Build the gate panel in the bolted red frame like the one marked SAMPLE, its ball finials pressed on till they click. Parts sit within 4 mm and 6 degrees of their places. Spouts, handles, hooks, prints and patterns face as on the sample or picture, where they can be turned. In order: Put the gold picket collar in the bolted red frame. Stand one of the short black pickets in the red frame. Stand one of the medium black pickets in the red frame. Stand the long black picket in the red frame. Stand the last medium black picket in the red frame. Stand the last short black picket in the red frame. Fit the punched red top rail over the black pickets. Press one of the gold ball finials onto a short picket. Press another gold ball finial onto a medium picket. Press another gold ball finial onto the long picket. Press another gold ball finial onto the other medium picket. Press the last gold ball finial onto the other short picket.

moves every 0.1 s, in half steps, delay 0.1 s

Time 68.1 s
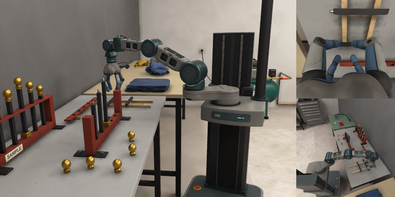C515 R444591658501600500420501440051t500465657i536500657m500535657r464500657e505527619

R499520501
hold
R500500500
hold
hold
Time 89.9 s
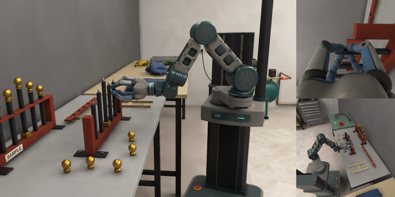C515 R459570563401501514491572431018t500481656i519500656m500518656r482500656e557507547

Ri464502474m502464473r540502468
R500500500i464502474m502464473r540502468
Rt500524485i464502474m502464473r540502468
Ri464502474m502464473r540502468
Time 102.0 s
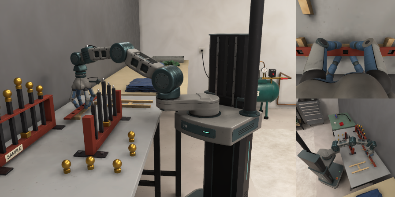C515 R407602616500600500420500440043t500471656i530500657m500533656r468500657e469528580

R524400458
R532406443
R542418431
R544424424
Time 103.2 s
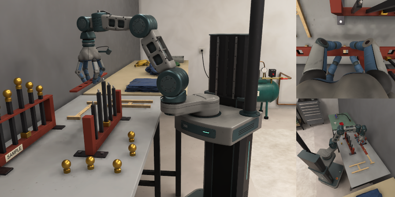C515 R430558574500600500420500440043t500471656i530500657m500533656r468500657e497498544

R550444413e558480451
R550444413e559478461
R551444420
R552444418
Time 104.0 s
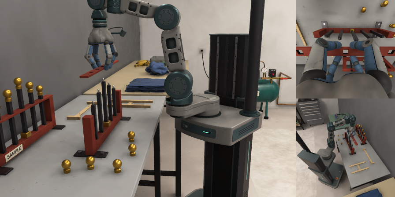C515 R451538538500600500420500440043t500471656i530500657m500533656r468500657e520491526

R508516462
R494534476
R486538488
R486528497
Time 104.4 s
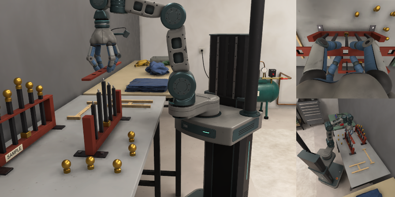C515 R454539530500600500420500440043t500470656i530500657m500533656r468500657e524491523

R490514501
hold
hold
hold
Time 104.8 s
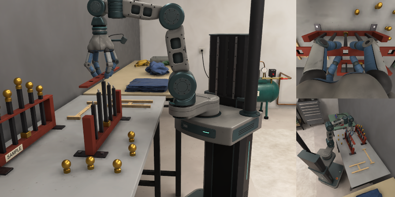C515 R452545529501600500420501440043t500470656i530500657m500533656r468500657e523491522

hold
R503496500500500503500
R504500502
R504502502
R501504501m499460476
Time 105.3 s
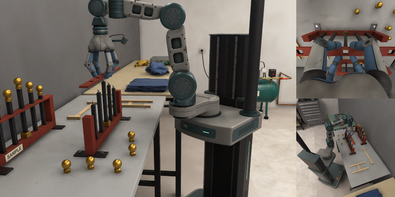C515 R452546529499600500420500440043t500470656i530500657m500533656r468500657e524491522

R500510500m499460476
R500516500m499460476
R501518501m499460476r542500474
R501516501m499460476
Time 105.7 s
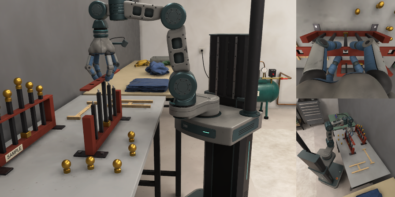C515 R452549529500600500420500440043t500470656i530500657m500533656r468500657e524491522

R501508501m499460476
R500500500m498460475
Rm498460475
Rm498460476
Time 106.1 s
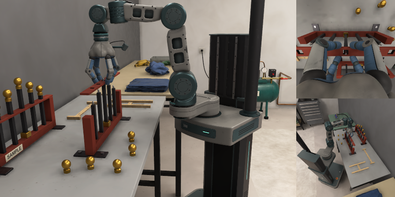C515 R452552529499600500420500440043t500470656i530500657m500532656r468500657e524491522

Rm498460476
Rm498460476
R501494499m498460476
Rm498460476
Rm498460476
Rm498460476
Rm498460475
Rm498460475
R500504500m498460476
R500516500m498460476
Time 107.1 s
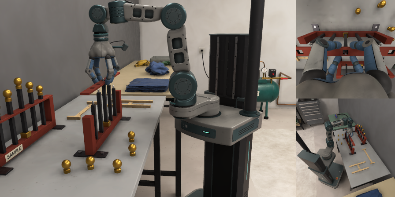C515 R452552529499600500420500440043t500470656i530500657m500532656r468500657e524491522

R500528500m498460475
R500530500m498460475
R500530500m498460476
R503530500t500526488m498460476
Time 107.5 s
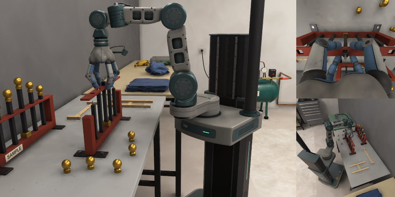C515 R452558529500600500420500440043t500470656i530500657m500532656r468500657e524491522

R503530500m498460476
R501530501m498460476
R500530500m498460475
R500530500m498460475
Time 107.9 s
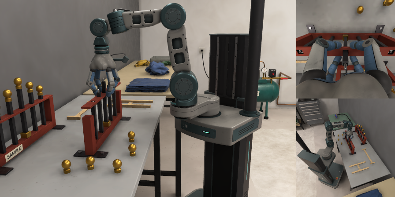C515 R452564529500600500420500440043t500470657i530500657m500532656r468500657e524491521

R500524500m498460476
R501514501m498460476
R501506501m498460476
Rm498460476
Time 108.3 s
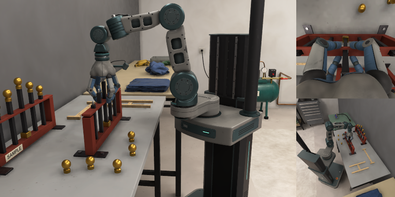C515 R452571529500600500420500440043t500470657i530500657m500532656r468500657e523491521

R501496499m498460476
Rm498460476
Rm498460476
R500500500t500514495i478500490m499478490r523500490
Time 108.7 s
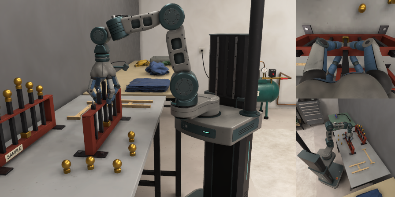C515 R452572529499600500420500440043t500470657i530500657m500532656r468500657e523491521

Rt500501500i499500500m500501500r500500499
Rt500498500i502500500m500502500r498500500
Rt500496500i504500500m500503500r497500500
Rt500491500i509500500m500507500r493500500
R501502501t500490500i510500500m500509500r492500500
Rt500493500i507500500m500507501r495500500
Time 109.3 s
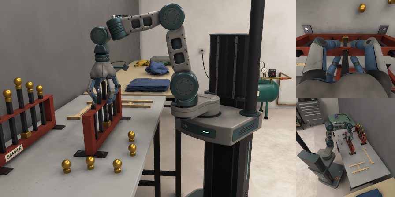C515 R452572529499600500420500440054t500464657i535500657m500538657r463500657e523491521

R500492500t500498500i502500500m500500501r499500500
R500478500t500501500r501500500
R500460500
R500444500
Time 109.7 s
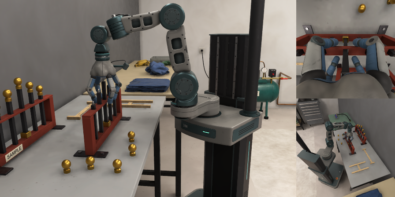C515 R452570529499600500420499440064t500458657i541500657m500542658r458500657e523491521

R499426499500498500500
R499410499500496500500
R497410491500492500500
R496420481500488500500
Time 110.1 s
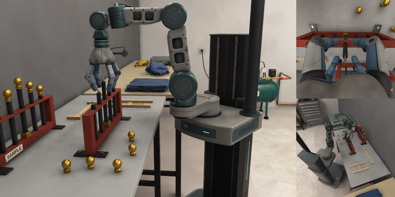C515 R452555528499600500421499439063t500459657i541500657m500541658r459500657e525491522

R494442464499484499500
R495464445500482497500
R496486422501482499500
R498504404500484500500
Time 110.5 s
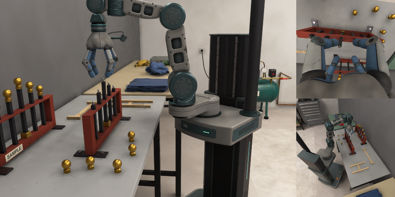C515 R451543523499600500426499433063t500459657i541500657m500541658r459500657e522491522

R498516395499486501500
R498524392499488501500
R498530395500488500500
R498536398500488500500
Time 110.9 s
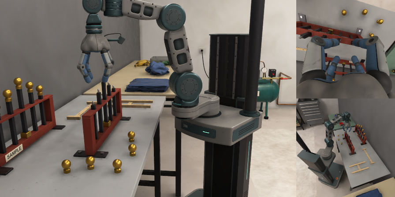C515 R451545500499600500435500424063t500459657i541500657m500541658r459500657e520492516

R498542401500488500500
R499548402500488500500
R498554407500488503500e480512467
R497562412500490503500
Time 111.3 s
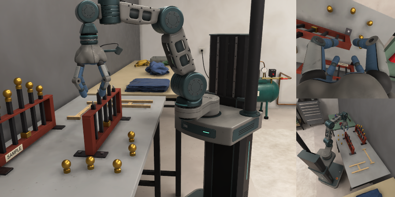C515 R450553479500600500442500419063t500459657i541500657m500541658r459500657e516495507

R497570423499490501500
R498580431497492500500
R498588442497494500500
R497594453
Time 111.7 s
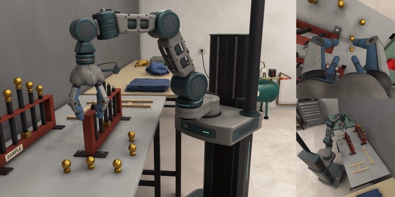C515 R450568462500600500448500415063t500459657i541500657m500541658r459500657e512498500

R498592469
R499584482
R499568493
R499550499
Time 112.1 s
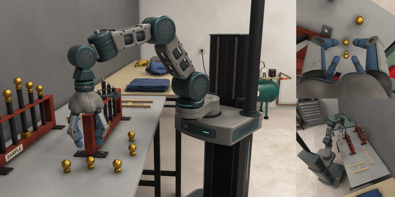C515 R450585455500600500449500414063t500459657i541500657m500541658r459500657e507503494

R500528500
R500510500
hold
hold
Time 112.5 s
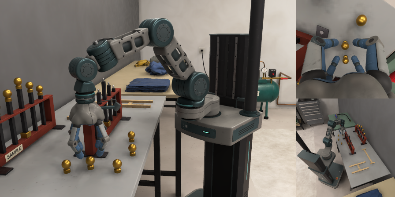C515 R450594454499600499449499414063t500459657i541500657m500541658r459500657e506505492

hold
hold
R499514501501500499500t500504500i495500500m500494500r504500500
R499530501
R497538500t500504500i495500500m500494500r504500500
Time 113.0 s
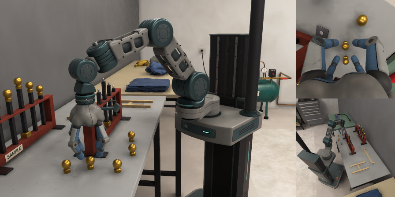C515 R449595454500600500449500414060t500460657i540500657m500540658r460500657e506505492

R499536501t500504500i495500500m500494500r504500500
R500528503t500504500i495500500m500494500r504500500
R499518501t500504500i495500500m500494500r504500500
R499508499t500504500i495500500m500494500r504500500
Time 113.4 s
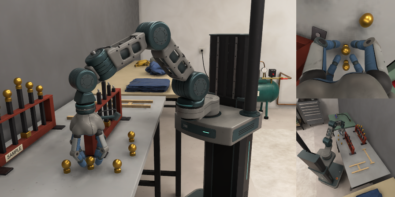C515 R449603454500600500449500414047t500466657i534500657m500532658r465500657e503507491

Rt500504500i495500500m500494500r504500500
Rt500504500i495500500m500494500r504500500
Rt500504500i495500500m500494500r504500500
Rt500504500i495500500m500494499r504500500
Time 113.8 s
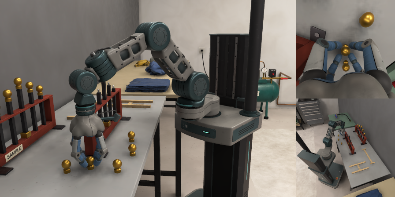C515 R449604454500600500449500414033t500471657i527500657m500524658r470500657e503508491

Rt500504500i495500500m500494499r504500500
Rt500504500i495500500m500500499r504500500
Rt500499500i495500500m500501500r504500500
Ri501500500r504500501
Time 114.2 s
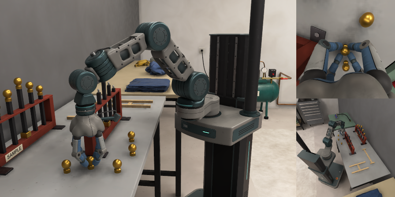C515 R449604454500600500449500414027t500475658i522500658m500522658r475500657e503508491

Ri501500500r504500501
Rt500511496i483500492m500484493r515500493
Rt500522490i467500481m500469482r529500482
R500496500t500522488i465500478m500468479r531500479
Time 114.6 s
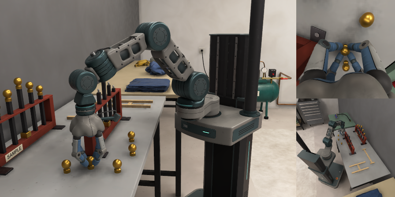C515 R449604454500600500449500414026t500476657i522500658m500520657r478500658e503508491

R501478501t500519491i469500481m500471482r527500483
R501456501t500518491m500472482
R501430504
R500414508500502500500t500520490i467500479m500470481r529500482
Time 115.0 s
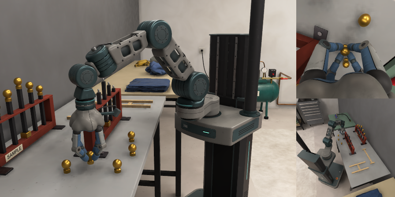C515 R449598454500600500449500414023t500477656i520500657m500519657r479500657e504506492

R502402517500506500500t500522488i464500475m500467477r532500478
R505398526501510499500t500525485i460500471m500463473r536500474
R504400537501514499500t500526485i459500470m500462472r537500473
R504404545500518500500
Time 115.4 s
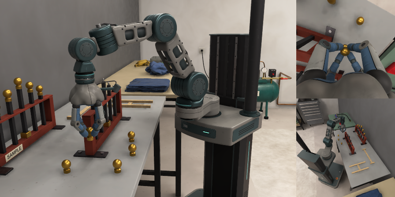C515 R450577459500600500445500417022t500478656i520500657m500519656r479500656e509501497

R504410557500520500500e526480528
R503416565501522499500
R505424572501526499500
R503434579501526499500
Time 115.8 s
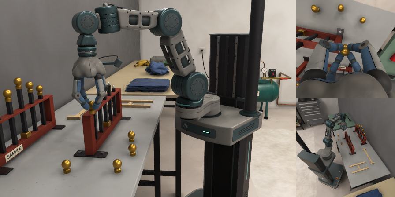C515 R451559471500600500433500426022t500478656i520500657m500519656r479500656e514496503

R505454561500520500500
R503474535500512500500e498490530
R499486520501508499500e478490553
R499490525501506499500e472490581
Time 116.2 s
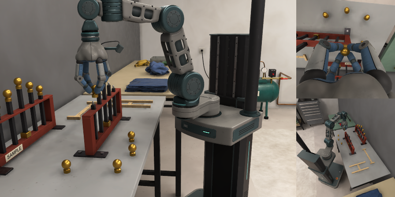C515 R452549481500600500424500435022t500478656i520500657m500519656r479500656e517493510

R502484531500506500500e480494573
R505478528500506500500e490496548
R500484530501506499500e496498528
R492496538
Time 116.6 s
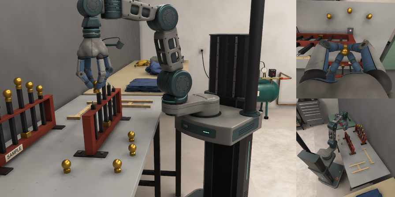C515 R452546487500600500421500439022t500478656i520500657m500519656r479500656e513492523

R486512532500502500500
R482526519e488500519
R481532512e482502519
R483532511i459500469m499462471r536500474e485502511
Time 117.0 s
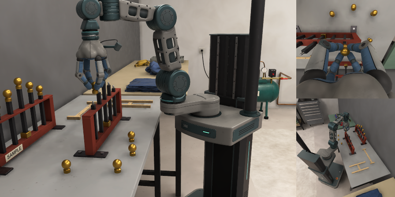C515 R449550493500600500420500440022t500478656i520500657m500519656r479500656e512492527

R487526504
R494514500
hold
hold
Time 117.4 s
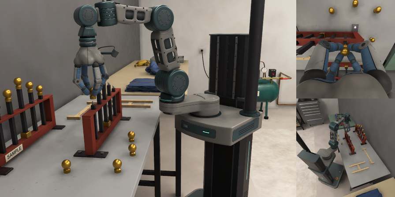C515 R447554494500600500420500440022t500478656i520500657m500519656r479500656e510492529

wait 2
R500500500
R500502497
R499506496
R500508497
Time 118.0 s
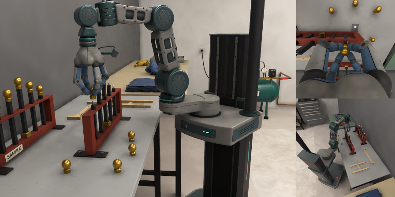C515 R447554494500600500420500440022t500478656i520500657m500519656r479500656e510492529

R500508500
R500512500
R500516500
R500512500
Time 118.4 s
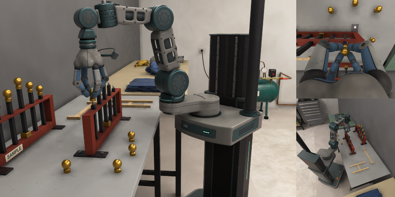C515 R446557494500600500420500440022t500478656i520500657m500519656r479500656e509492528

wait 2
Ri459501468m499462471r536501475
hold
R500506500
R500514500
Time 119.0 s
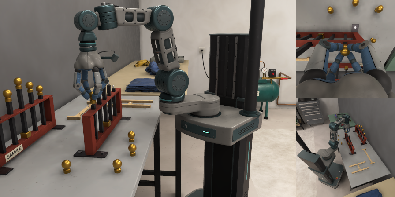C515 R446558494500600500420500440022t500478656i520500657m500519656r479500656e509492528

R500520500
R500520500i459501468m499462471r536501475
R500526500i459501469m499462472r536501475
R499530501i460500471r537500473
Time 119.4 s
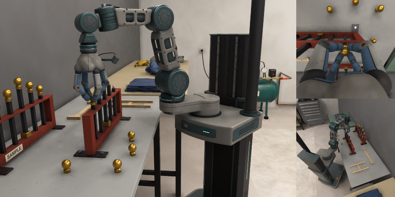C515 R446560494500600500420500440022t500478656i520500657m500518656r479500656e509492528

R500534500501500499500
hold
R500534500
hold
